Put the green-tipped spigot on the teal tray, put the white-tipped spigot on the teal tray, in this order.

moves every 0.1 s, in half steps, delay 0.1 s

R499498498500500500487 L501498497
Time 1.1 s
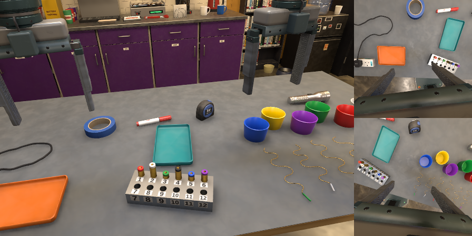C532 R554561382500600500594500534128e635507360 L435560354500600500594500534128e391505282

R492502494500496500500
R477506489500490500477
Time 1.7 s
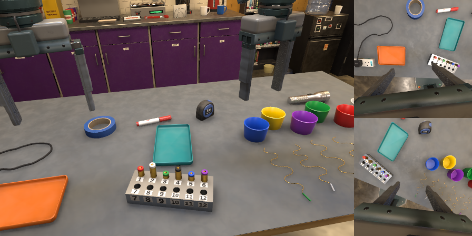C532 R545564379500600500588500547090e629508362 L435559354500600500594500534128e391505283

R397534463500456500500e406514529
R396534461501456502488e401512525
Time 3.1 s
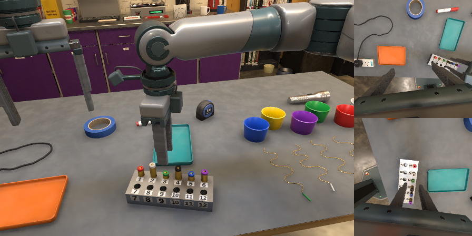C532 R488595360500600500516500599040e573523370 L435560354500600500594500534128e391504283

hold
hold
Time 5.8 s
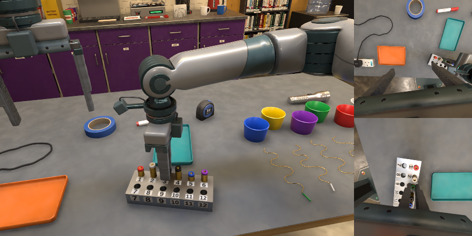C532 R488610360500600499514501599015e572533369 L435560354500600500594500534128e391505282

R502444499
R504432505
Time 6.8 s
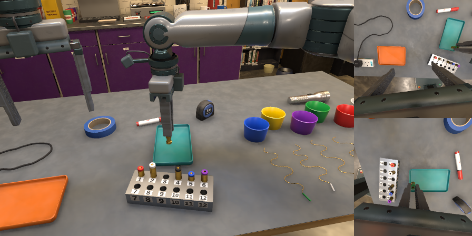C532 R490594386500600498514502599015e574524370 L435560354500600500594500534128e391505282

R508536601504500501500
R508556580
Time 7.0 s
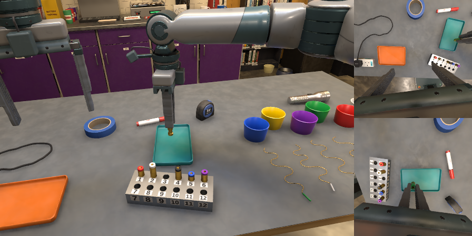C532 R491595397500600498514502599015e571524370 L435560354500600500594500534128e391505282

R506562549
R504550524
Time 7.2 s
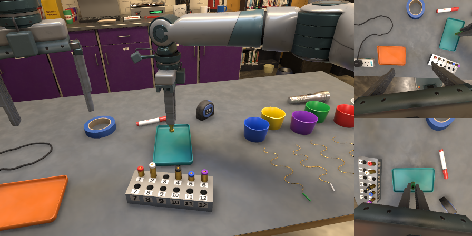C532 R491599405500600499514501599015e569527369 L435560354500600500594500534128e391505282

R501530504
hold
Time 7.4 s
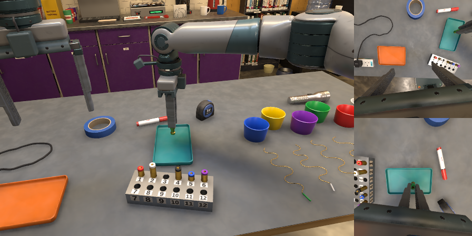C532 R492605408500600499514501599015e567530369 L435560354500600500594500534128e391505282

hold
hold
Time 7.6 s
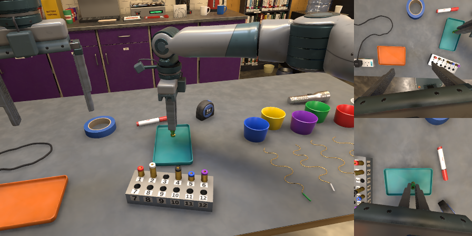C532 R492606408500600500514500599015e567531369 L435560354500600500594500534128e391505282

hold
R502508499
R502516499
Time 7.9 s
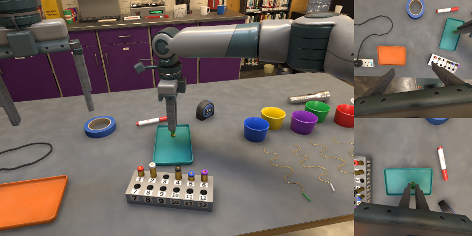C532 R492606408500600500514500599015e567531369 L435560354500600500594500534128e391505282

R501520497
R501518497
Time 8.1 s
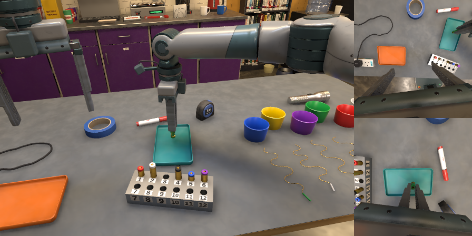C532 R492608408500600500514500599015e567532368 L435560354500600500594500534128e391505282

R501514497
R503508497500500500525
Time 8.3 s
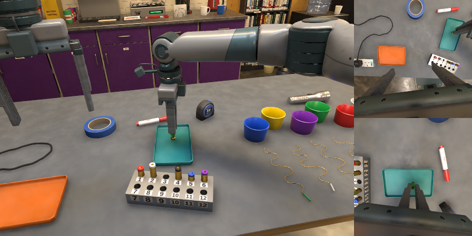C532 R492610408500600500514500599015e567533368 L435560354500600500594500534128e391505282

hold
R504500499
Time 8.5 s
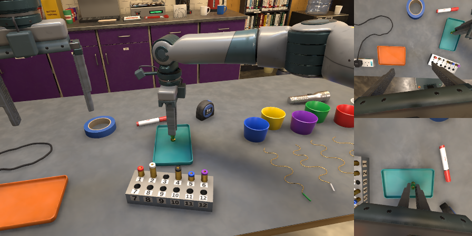C532 R491611408500600500514500599032e567534368 L435560354500600500594500534128e391505282

hold
hold
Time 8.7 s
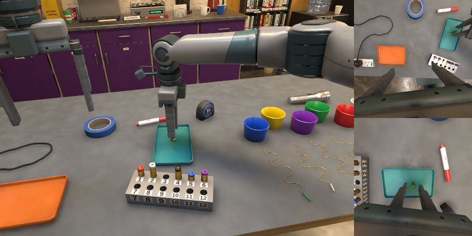C532 R492611408500600500514500599040e567534368 L435560354500600500594500534128e391505282

hold
R501482497
R501462496
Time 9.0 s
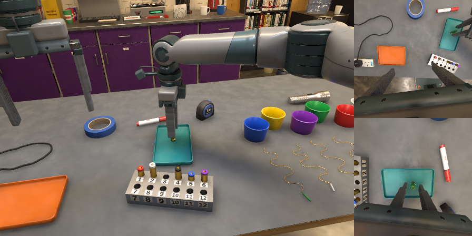C532 R492611408500600500514500599040e567534368 L435560354500600500594500534128e391505282

R499432485
R496416470e503456503
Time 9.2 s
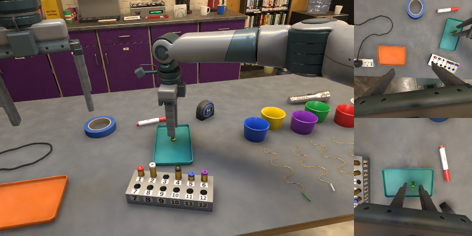C532 R492609408500600500514500599040e567533368 L435560354500600500594500534128e391505282

R489422441e509454503
R481440411e505464503
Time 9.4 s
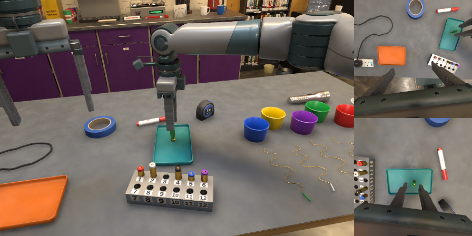C532 R491602406500600500514500599040e568529369 L435560354500600500594500534128e391504282

R478470389e504484501
R475484382e496494499
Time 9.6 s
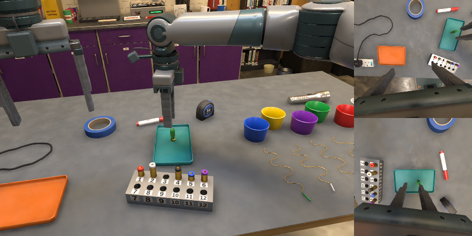C532 R489596399500600501514499599040e570525369 L435560354500600500594500534128e391505282

R474496378e489500497
R474500378
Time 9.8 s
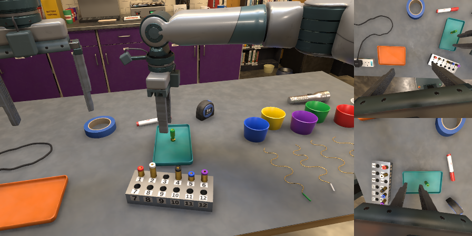C532 R487594389500600501514499599040e570523369 L435560354500600500594500534128e391505282

R474502384
R478508396
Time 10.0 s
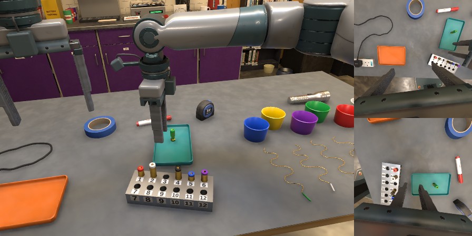C532 R484594378500600501514499599040e569523369 L435560354500600500594500534128e391505282

R483516419
R490522444
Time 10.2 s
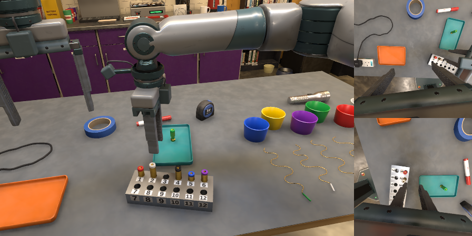C532 R482595368500600501514499599040e567524369 L435560354500600500594500534128e391505282

R497518472
R500510487
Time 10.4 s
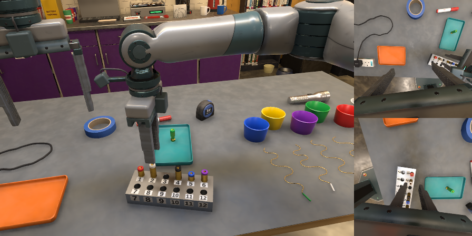C532 R480597363500600501514499599040e565525368 L435560354500600500594500534128e391505282

hold
hold
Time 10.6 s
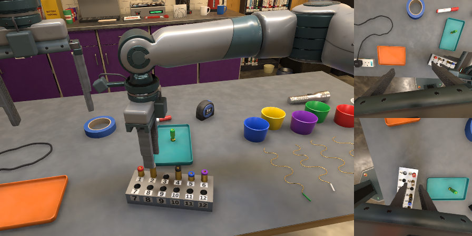C532 R480598361500600500514500599040e565526368 L435560354500600500594500534128e391505283

R502498499
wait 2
R502510499
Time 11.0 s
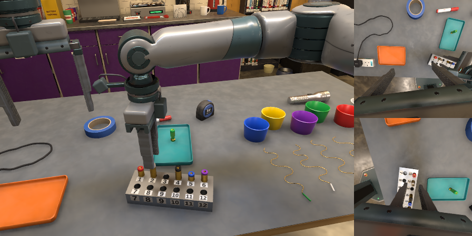C532 R480598361500600500514500599040e565526368 L435560354500600500594500534128e391505282

R502524499
R502540499
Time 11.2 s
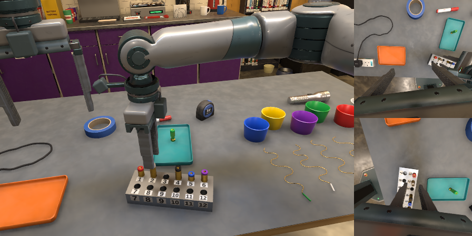C532 R480599361500600500514500599040e565527368 L435560354500600500594500534128e391505282

R502544499e499526498
R502540499e499524498
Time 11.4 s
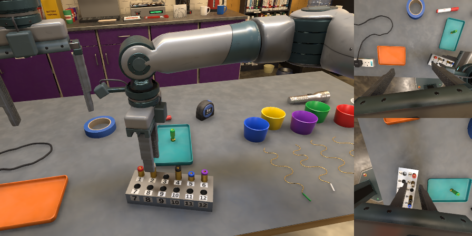C532 R480602361500600500514500599040e565529368 L435560354500600500594500534128e391505282

R502528499e499518498
R504516499e497512499
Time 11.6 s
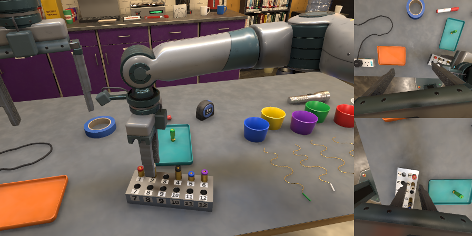C532 R480606362500600500514500599040e564531368 L435560354500600500594500534128e391504282

R501506497
hold
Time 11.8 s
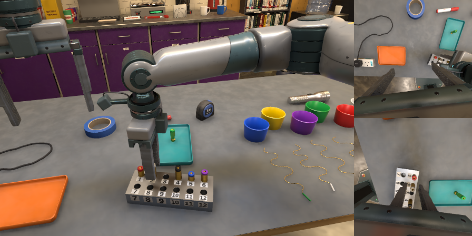C532 R480608362500600500514500599040e564532368 L435560354500600500594500534128e391504282

R502498499500500500460
hold
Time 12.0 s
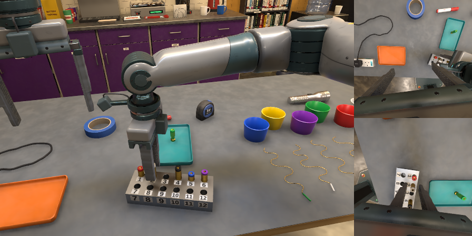C532 R480609361500600500514500599040e564532368 L435560354500600500594500534128e391505282

hold
hold
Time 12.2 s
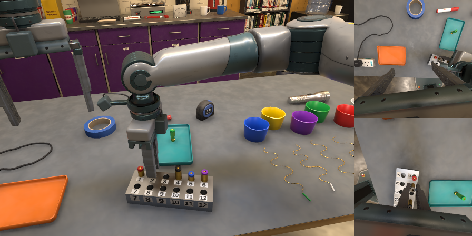C532 R480608362500600500514500599015e564532368 L435560354500600500594500534128e391505282

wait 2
R502480499
R502460499
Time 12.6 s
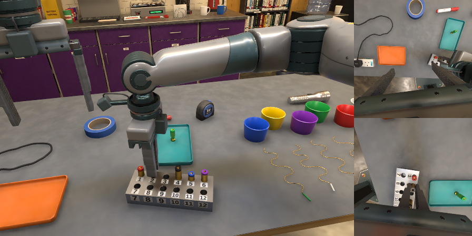C532 R480609362500600500514500599015e564532368 L435560354500600500594500534128e391505282

R503434501
R508422510
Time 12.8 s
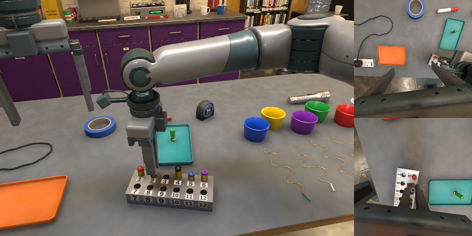C532 R480606362500600500514500599015e564530368 L435560354500600500594500534128e391505282

R519426544
R534444582
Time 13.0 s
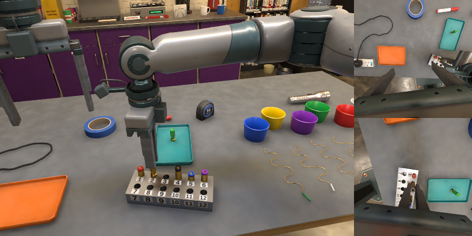C532 R480599362500600500514500599015e565527368 L435560354500600500594500534128e391505282

R543470610e540484508
R548494619e536498507
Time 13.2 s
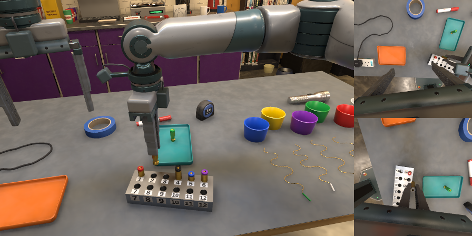C532 R482594368500600500514500599015e567524369 L435560354500600500594500534128e391505282

R543526610e525514504
R537552591e513532502
